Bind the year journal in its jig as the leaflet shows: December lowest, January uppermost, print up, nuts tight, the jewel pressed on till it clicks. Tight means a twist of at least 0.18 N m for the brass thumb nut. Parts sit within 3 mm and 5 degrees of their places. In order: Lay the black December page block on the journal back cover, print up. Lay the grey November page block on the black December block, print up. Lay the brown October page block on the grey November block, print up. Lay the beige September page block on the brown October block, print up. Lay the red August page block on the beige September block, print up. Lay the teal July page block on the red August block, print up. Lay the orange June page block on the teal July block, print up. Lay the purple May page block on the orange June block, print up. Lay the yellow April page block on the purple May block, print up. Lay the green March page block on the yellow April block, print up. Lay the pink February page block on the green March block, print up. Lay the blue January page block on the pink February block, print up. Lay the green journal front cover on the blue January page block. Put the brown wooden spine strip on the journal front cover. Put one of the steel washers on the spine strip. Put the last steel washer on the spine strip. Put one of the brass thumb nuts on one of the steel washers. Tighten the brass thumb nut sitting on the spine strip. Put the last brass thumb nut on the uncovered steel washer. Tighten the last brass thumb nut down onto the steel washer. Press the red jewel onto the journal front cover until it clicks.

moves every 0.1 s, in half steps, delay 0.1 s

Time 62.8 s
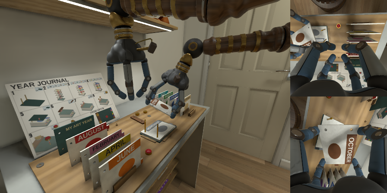C517 R519554403459591500458481589148t500415679i583501679m502583679r417499679e646470367 L485530368508600498504498400033t500526679i527500679m500473679r473500679e557468300

R495520496493534461500 L480536441504552507500
R495520496493532461500 L481534444504550507500
R495518496494530463500i489492500m492490500 L482532449504546507500
R496512497495522473500 L485524460502536508500
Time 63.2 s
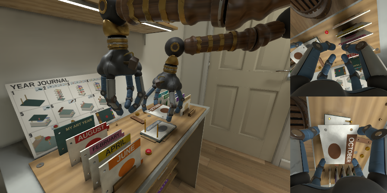C517 R519559403488599502479495598148t500415679i583501679m502583679r417499679e631469382 L480538356503600499465500406033t500526679i527500679m500473679r473500679e560469292

R499506498495514482500 L492514472501524506500
R502502499 L499506485501512502500
R502498499498502496500
hold
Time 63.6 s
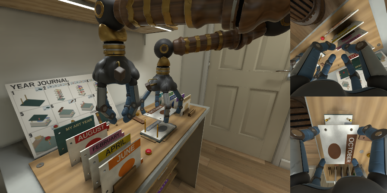C517 R519561402500600501488499599148t500415679i583501679m502583679r417499679e620466390 L478542351500600500451500413033t500526679i527500679m500473679r473500679e562470288

hold
hold
hold
hold
R492504486
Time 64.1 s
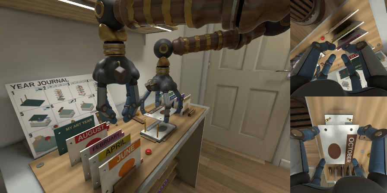C517 R519561403500600500488500599148t500415679i583501679m502583679r417499679e619466390 L478542351500600500451500413033t500526679i527500679m500473679r473500679e562470288

R484510474499502503500
R484512479
R493510488
R498508496m492490500r512508500
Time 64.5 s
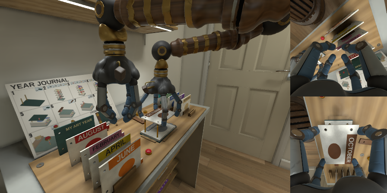C517 R515564399500600500489500599148t500415679i583501679m502583679r417499679e617465391 L478542351500600500451500413033t500526679i527500679m500473679r473500679e562470288

R502512499
R502518499
R504528498
R502542499
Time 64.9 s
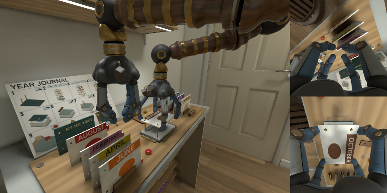C517 R515567398500600500489500599148t500415679i583501679m502583679r417499679e615465391 L478541351500600500451500413033t500526679i527500679m500473679r473500679e562470288

R503552501
R503548501
R503536501501500502500
R504518498
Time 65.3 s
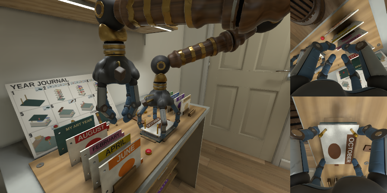C517 R515578399500600500489500599148t500415679i583501679m502583679r417499679e610463392 L478542351500600500451500413033t500526679i527500679m500473679r473500679e562470288

hold
hold
hold
hold
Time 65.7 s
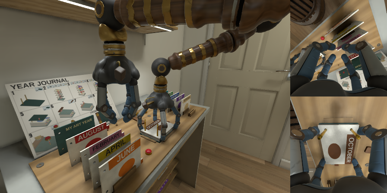C517 R515580398499600500489499599148t500415679i583501679m502583679r417499679e609463392 L478541351500600500451500413033t500526679i527500679m500473679r473500679e562470288

hold
R501498502
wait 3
Rt500504500i494496500m496495500r506504500
R503496501t500499500i500500501m500500501r500500501
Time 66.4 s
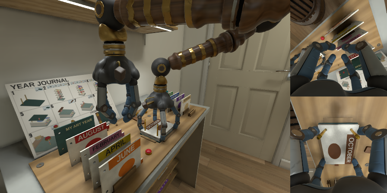C517 R515580399499600500489499599148t500415679i583501679m502583679r417499679e609463392 L478542351500600500451500413033t500526679i527500679m500473679r473500679e562470288

R503490501i501500500m500501500r499500500
R502482499t500498500i501499500m500501500r499500500
R502464499t500498500i502499500m499502500r498501500
R503454501t500497500i503499500m499503500r497501500
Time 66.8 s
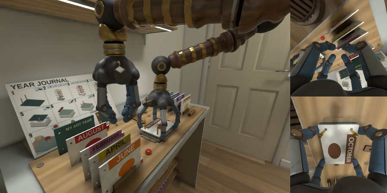C517 R515577399499600500489500599152t500413679i585501679m503585679r415498679e610463392 L478542351500600500451500413033t500526679i527500679m500473679r473500679e562470288

R504468500t500493500i508499500m498509500r491502500
Rt500494500m499507500r493501500
R502500499t500497500i504500500
hold
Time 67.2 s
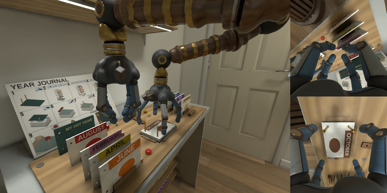C517 R515572399499600500489499599166t500406679i592500679m501592680r408499679e614464391 L478541351500600500451500413033t500526679i527500679m500473679r473500679e562470288

Rt500501500m499500500
hold
R502490499t500509500i496500500m499497500r504501500 Lt500506500i506500500m500495500r495500500
R502474499t500513500i490500500m500491500r509501500 Lt500511500i511500500m500489500r489500500
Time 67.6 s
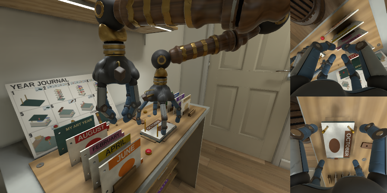C517 R515572399499600500489499599165t500408679i592500679m500592680r408500679e613464391 L478542351500600500451500413034t500527679i527500679m500473679r473500679e562470288

R504456500i489500500m500490500r510500500 Lt500516500i516500500m500485500r484500500
R505440502t500506500i489500500m500490500r510500500 Lt500517500i518500500m500482500r482500500
R514432513t500503500i489500500m500490500r511500500 Lt500517500i518500500m500482500r482500500
R529436530t500503500i489500500m500490500r511500500 Lt500517500i518500500m500482500r482500500
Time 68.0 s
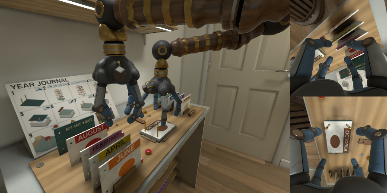C517 R515561399499600500489499599141t500420679i580500679m500581679r419500679e617465390 L478542351500600500451500413071t500546679i545500679m500455678r455500679e562470288

R546454543t500505500i489500500m500489500r511500500 Lt500517500i518500500m500482500r482500500
R554472555t500507500i488500500m500489500r511500500 Lt500517500i518500500m500482500r482500500
R559486559t500508500i488500500m500488500r512500500 Lt500517500i518500500m500482500r482500500
R561490563501500497500t500510500i488500500m500488500r512500500 Lt500517500i518500500m500481500r482500500
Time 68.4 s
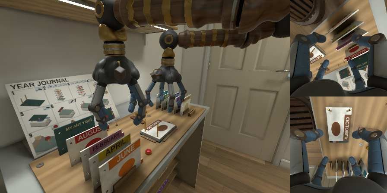C517 R525552409498600500489500599121t500427679i565500679m500567680r433500679e626468386 L478541351500600500451500413116t500569679i567500679m500433679r433500679e562470288

R562490560t500512500i488500500m500487500r512500500 Lt500517500i518500500m500482500r482500500
R560490561t500512500i487500500m500487500r513500500 Lt500517500i518500500m500482500r482500500
R560492561t500512500i487500500m500486500r513500500 Lt500515500i517500500m500483500r482500500
R560494561t500512500i487500500m500486500r513500500 Lt500512500
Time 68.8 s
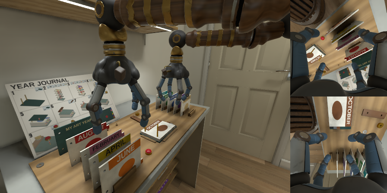C517 R538550423499600500489500599090t500442679i550500679m500552680r448500679e634470382 L478541351500600500451500413161t500591679i590500679m500410679r410500680e562470289

R561496563t500512499i487500499m500486499r514500499 Lr494500499
R559500564501500497500t500512500i487500499m500486499r514500499
R556504563t500512500i487500499m500486499r513500499 Lt500499500
R555510561t500511500i490500500m500489500r511500500
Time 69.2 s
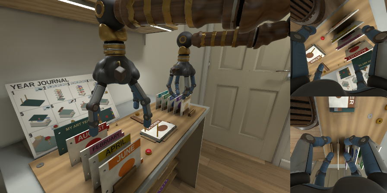C517 R551550437500600500488500599058t500457679i534500679m500535679r465500679e638470380 L478541351500600500451500413179t500600679i598500679m500402679r401500679e562470289

R553512560t500512500i496500500m500495500r505500500
R545514555t500503500
R537512544t500506498i490500496m500489496r510500496
R528508531t500502500i498500500m500499500r502500500
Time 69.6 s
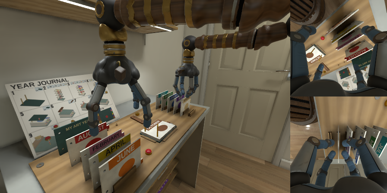C517 R561553449500600500489500599039t500468679i528500679m500527679r472500679e639470381 L478541351500600500451500413177t500599679i598500679m500402679r401500679e562470289

R516504517t500504501
R507500505t500503501
Rt500506497i492500496m500492496r508500496
Rt500501499i501500500m500501500r499500500
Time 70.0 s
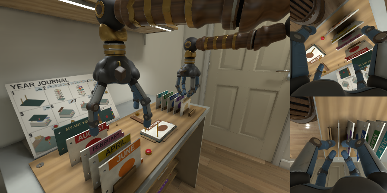C517 R564554453500600500489500599033t500473679i525500678m500526679r475500679e639470382 L478541351500600500451500413177t500599679i598500679m500402679r401500679e562470289

Rt500499501
hold
R502502499t500501501i500500501m500499501r501500501
R501514497t500505500i497500501m500496501r504500501
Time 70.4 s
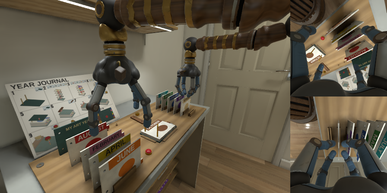C517 R564554453500600500489500599033t500473679i526500678m500526679r475500678e639470381 L478541351500600500451500413177t500599679i598500679m500402679r401500679e562470289

R499528498t500506499m500495500
R499532498t500505500i495500500m500494500r505500500
R501526497t500505500i495500500m500494500r506500500
R501514497t500504501i495500500m500494500r506500500
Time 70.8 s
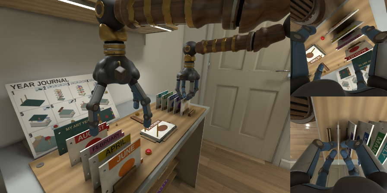C517 R564560453501600500489500599020t500480679i522500679m500520679r480500679e639470382 L478541351500600500451500413177t500599679i598500679m500402679r401500679e562470289

R502504499t500505500i495500500m500494500r506500500 L504498498499502503500
R502500499t500505500i494500500m500494500r506500500 L514498501501506511500
Rt500506499i494500499m500494499r507500499 L526500506502510521500
R504500498t500501500i494500500m500499499r501500499 L536502508504514529500
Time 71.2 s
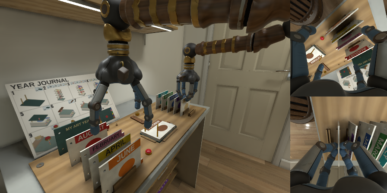C517 R563561453500600500489500599009t500485680i516500680m501515680r486500680e638470383 L480541352495600500449497414177t500599679i598500679m500402679r401500679e564470287

R504498498t500504498i495499497m499493496r506500496 L541502510505518534500
R502478499t500509495i488499493m499485492r514501492 L544502510505520534500e541498424
R497456495t500514491i482499487m499478487r521501487 L542502511505518534500
R480450475t500515491i480499487m499478486r522501487 L541502510505518536500
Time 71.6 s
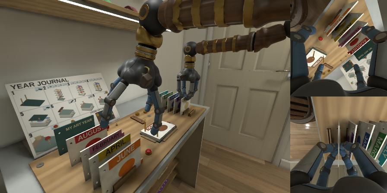C517 R564558453500600500489500599006t500487679i513501679m501513679r488499679e639470382 L487542354471596505440486422177t500599679i598500679m500402679r401500679e573470272

R461456448m498479487r520502488 L541502510507518535500
R446466429t500513492 L541502510507520535500
R438474418i481498488 L541504510505520536500
R433478418498498501500 L543504509505518536500
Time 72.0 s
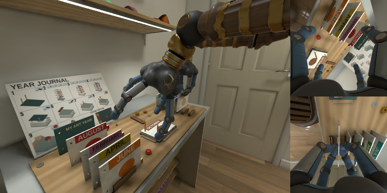C517 R554550441500600500489500599004t500488678i513501678m501512679r489499678e639470380 L495542357448584514435472430177t500599679i598500679m500402679r401500679e580468257

R429478422497498499500 L544504510506520537500
R420476436494496494500 L549506515507522542500
R411474448493494490500e431484571 L556506520507524546500
R403472459490494490500 L563508530505526547500e483496484
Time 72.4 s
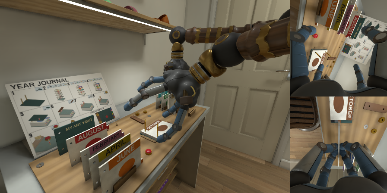C517 R537545425503600499486502599004t500488678i513501678m501512679r489499678e633469384 L505542361429565527435455439177t500599679i598500679m500402679r401500679e583465247

R406472464489494488500 L566508539507526546500e467504502
R410468451488492486500 L566504555508522541500e473512530
R420466436487490484500 L564502565506518533500e481516553
R435466426486490487500 L554498575504512525500
